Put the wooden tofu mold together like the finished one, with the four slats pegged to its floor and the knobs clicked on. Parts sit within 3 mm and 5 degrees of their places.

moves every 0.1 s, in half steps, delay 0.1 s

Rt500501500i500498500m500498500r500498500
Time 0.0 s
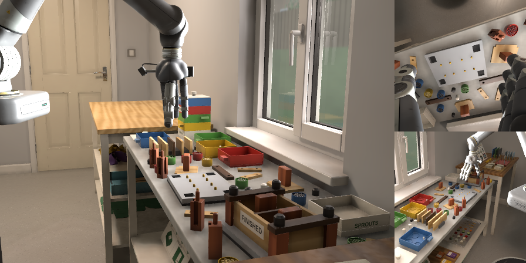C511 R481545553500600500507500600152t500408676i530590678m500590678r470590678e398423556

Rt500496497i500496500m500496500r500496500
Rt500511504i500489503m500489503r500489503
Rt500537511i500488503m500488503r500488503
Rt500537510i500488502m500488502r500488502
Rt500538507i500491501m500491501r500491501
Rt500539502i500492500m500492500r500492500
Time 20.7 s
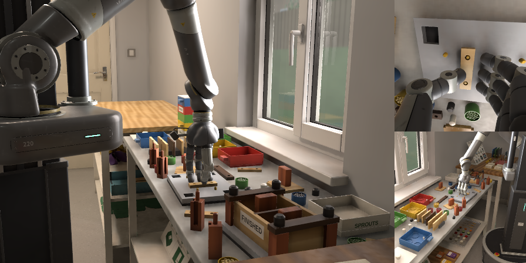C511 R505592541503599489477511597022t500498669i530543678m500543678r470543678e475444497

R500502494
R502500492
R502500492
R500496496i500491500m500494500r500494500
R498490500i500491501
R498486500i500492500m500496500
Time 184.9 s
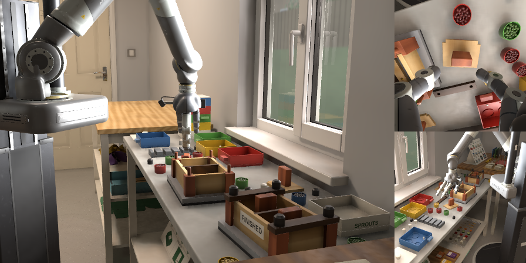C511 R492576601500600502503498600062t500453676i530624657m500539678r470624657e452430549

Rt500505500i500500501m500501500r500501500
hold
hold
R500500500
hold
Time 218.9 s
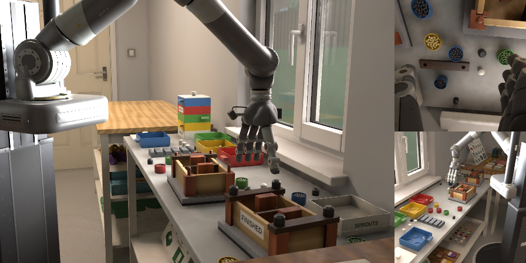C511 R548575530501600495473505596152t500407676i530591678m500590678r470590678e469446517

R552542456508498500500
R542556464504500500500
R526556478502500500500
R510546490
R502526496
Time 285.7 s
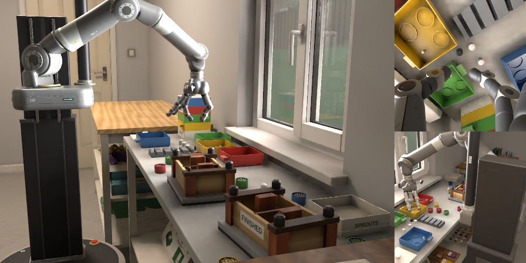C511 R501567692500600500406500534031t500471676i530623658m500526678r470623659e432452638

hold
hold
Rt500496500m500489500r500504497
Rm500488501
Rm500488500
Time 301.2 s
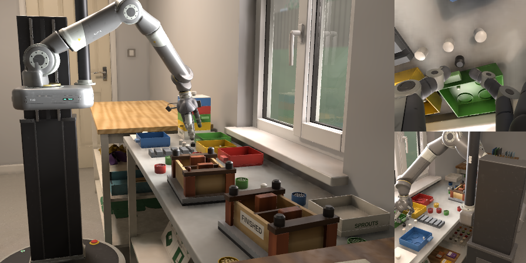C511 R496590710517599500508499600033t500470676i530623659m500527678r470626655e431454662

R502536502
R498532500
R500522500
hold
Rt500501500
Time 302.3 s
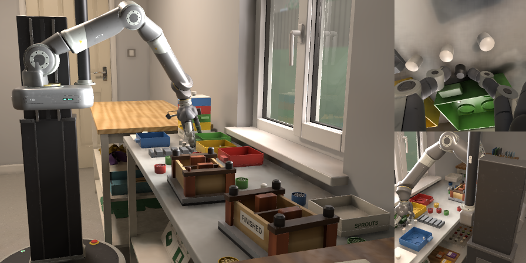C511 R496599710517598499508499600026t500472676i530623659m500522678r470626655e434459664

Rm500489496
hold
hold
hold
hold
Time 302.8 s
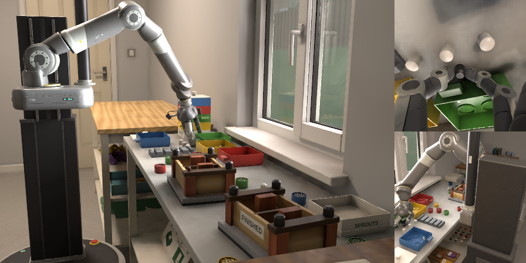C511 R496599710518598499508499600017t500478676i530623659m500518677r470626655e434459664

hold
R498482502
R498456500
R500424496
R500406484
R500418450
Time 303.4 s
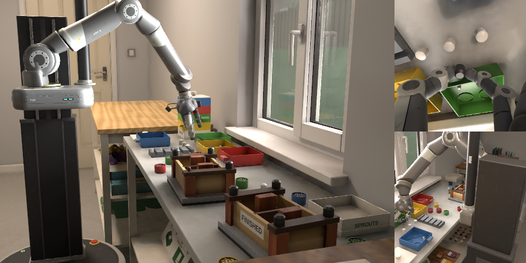C511 R496587709518598500508499600017t500478676i530623659m500518677r470626655e431453662

R498446412
R499472386500498502500
R499486378
R497494378
R499494380
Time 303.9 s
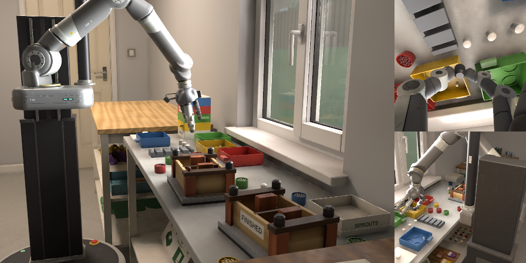C511 R496576683518598500507499600017t500478676i530623659m500518677r470626655e424441645

R499494380
R499492378
R497494378500498500500
R497494380
R499492380
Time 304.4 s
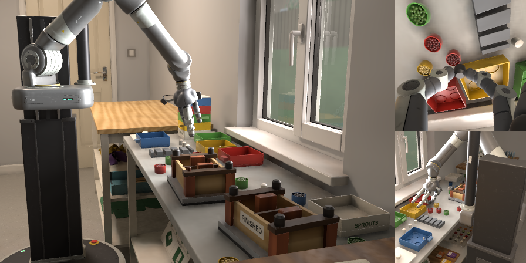C511 R495574650518598501506498600017t500478676i530623659m500518677r470626655e418437625

R499494378
R499494380
R499494380
R499492378498500500500
R497494380498498500500
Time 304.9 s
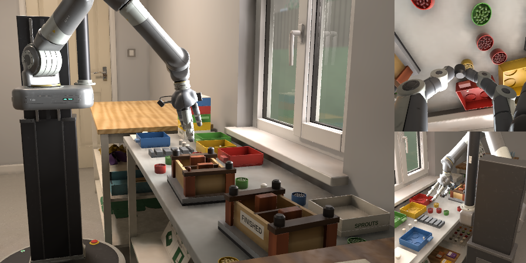C511 R495573616518598501506498600017t500478676i530623659m500518677r470626655e411437607

R499494380
R499494380
R499492380500500500500
R499494380
R499494378
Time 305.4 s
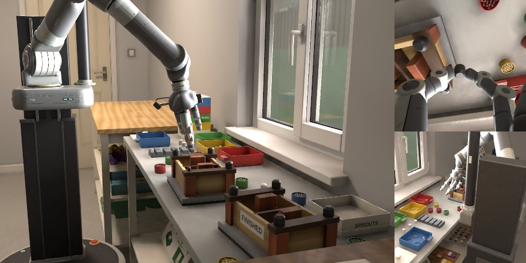C511 R494571583517598501504499600017t500478676i530623659m500518677r470626655e404442591

R497494380500500500500
R497492380
R499492380498498500500
R501494380
R499494382
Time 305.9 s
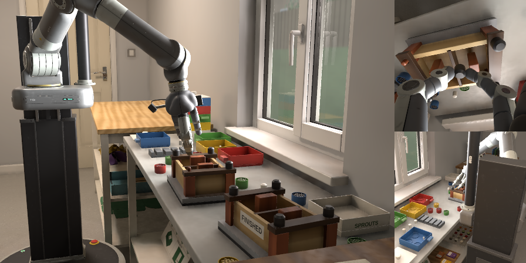C511 R494569550517599501503499600017t500478676i530623659m500518677r470626655e400452578

R499494394
R498496408
R498498434
R500498456
R500496478
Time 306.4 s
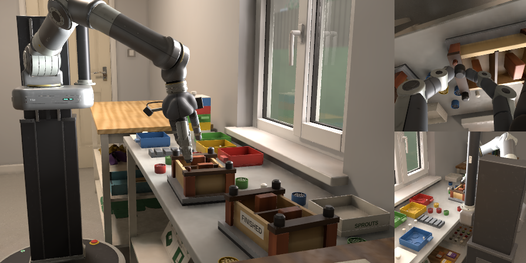C511 R493568525517599501503498600017t500478676i530623659m500518677r470626655e401464570

hold
hold
R502512502500498498500
R502522502
R500518502500498498500
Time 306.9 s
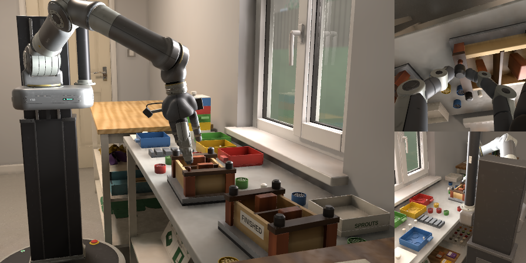C511 R494569524518598501502499600017t500478676i530623659m500518677r470626655e401466569

hold
hold
R500500500
hold
hold
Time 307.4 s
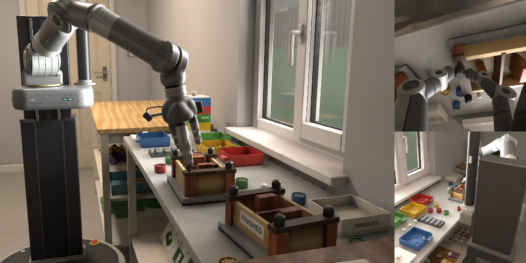C511 R494571524519598501502499600017t500478676i530623659m500518677r470626655e401467569

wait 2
R498504500500500502500
R498506500
R500508500
R500508500
R500510500
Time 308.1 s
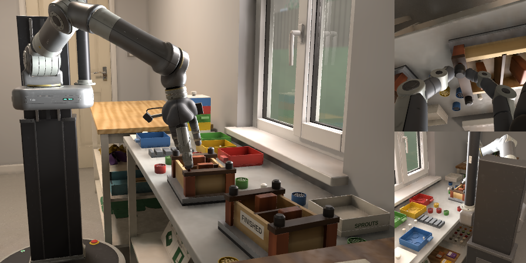C511 R494572524518598501502499600017t500478676i530623659m500518677r470626655e401468569

R500510500
R500510500
R500508500
R500506502
hold
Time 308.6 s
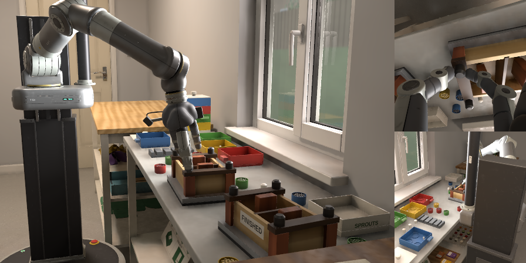C511 R494575524518598501502499600017t500478676i530623659m500518677r470626655e402469568

R500502500
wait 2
Rt500490499m500505499
Rt500491499
Rt500492498m500505499
Rt500494500m500508501
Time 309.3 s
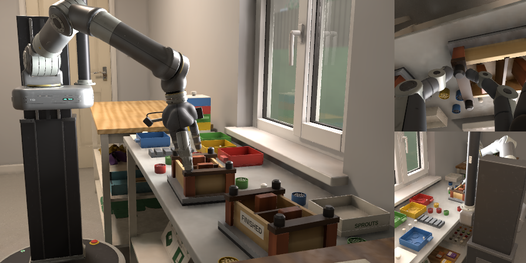C511 R494575524518598501502499600025t500473675i530623659m500521676r470626655e402470568

Rt500499501m500505502
Rt500501501m500503502
Rt500503501
Rm500499501
hold
hold
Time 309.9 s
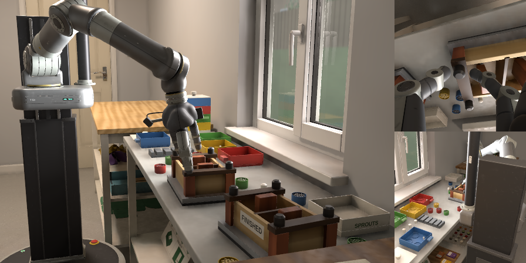C511 R494575524518598501502499600032t500471676i530623659m500527678r470626655e402470568

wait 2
R500488500
R500476500
R500472500
R498478502
R500486500
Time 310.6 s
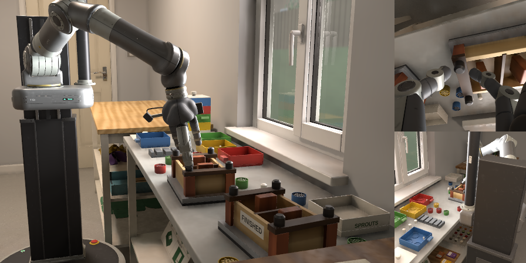C511 R494571524518598501502499600032t500471676i530623659m500526678r470626655e401467569

hold
hold
hold
Rt500511500m500488500
Rt500514500
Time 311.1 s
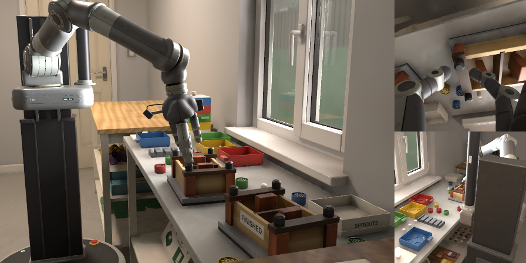C511 R494569524518598501502499600031t500472676i530623659m500526678r470626655e401467569

Rm500488500
hold
hold
hold
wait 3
R500506500
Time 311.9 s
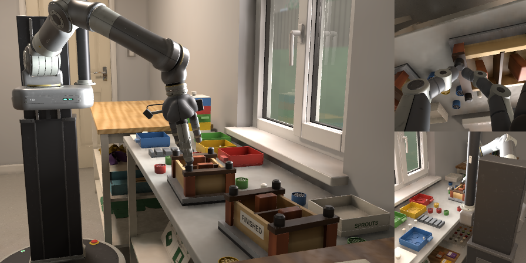C511 R494569524518598501502499600004t500485676i530623659m500512678r470626655e401467569

R500512500
R500514500
R500514500
R498520502
R498526502m500500499
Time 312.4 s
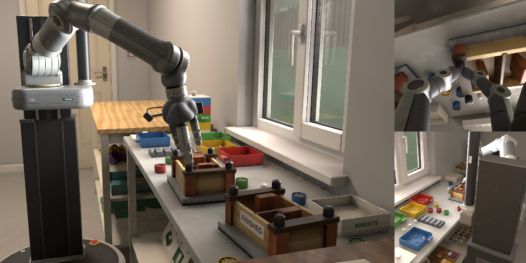C511 R494571524518598500502499600003t500486676i530623659m500512678r470626655e401468569

R498532502t500498501
R498538502t500497502
R498536504t500496503
R498534504t500494503m500497501
R498526504
R498516504
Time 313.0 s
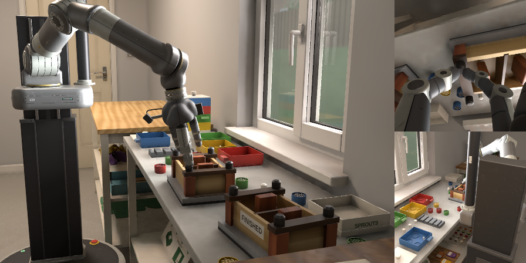C511 R494572523519598500502500600004t500487675i530623659m500514677r470626655e401468568

R498516502
Rt500500501m500500501
Rt500501500
Rt500502500
R498514502i500503497
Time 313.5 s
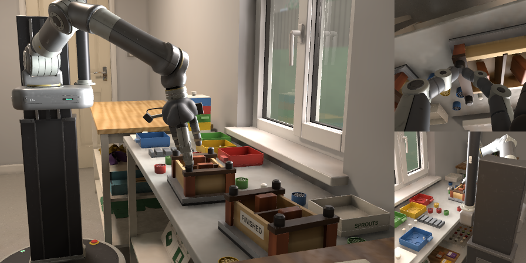C511 R494572524518598500502500600004t500486675i530623659m500513678r470626655e401468569

R498498502t500500501i500501499
R498478502t500498500i500501500m500501500
R492444500t500497500m500502500
R482414496t500492500m500507500
R466410490t500484500i500502498m500515499r500499501
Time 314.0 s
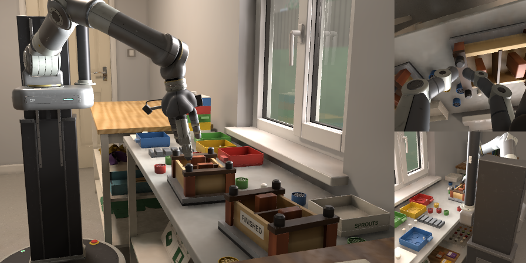C511 R493563524518598501502499600007t500484676i530623659m500515679r470626655e400464570

R458420486t500478500m500521499
R464442490t500474500m500525500r500499502
R476460494t500476500m500524500
R488482498t500483500
R498496498
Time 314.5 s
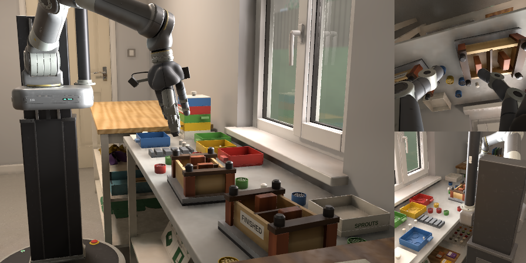C511 R484546521518598500501499600068t500454676i530624657m500546678r470625657e392453572

R500502500m500503500
hold
hold
hold
hold
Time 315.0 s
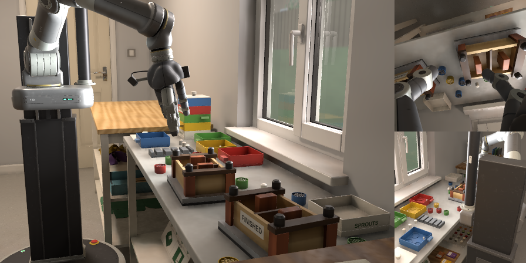C511 R484546521518598501502499600079t500448676i530624657m500550678r470623658e392452572

hold
hold
hold
hold
hold
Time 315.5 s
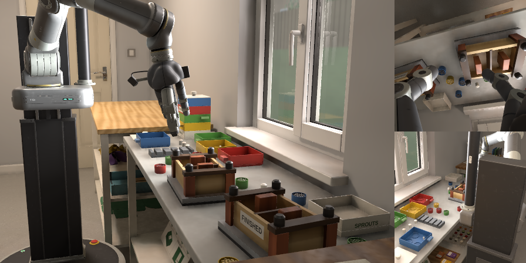C511 R484546521518598501502499600079t500448676i530624657m500550678r470623658e392452572

done
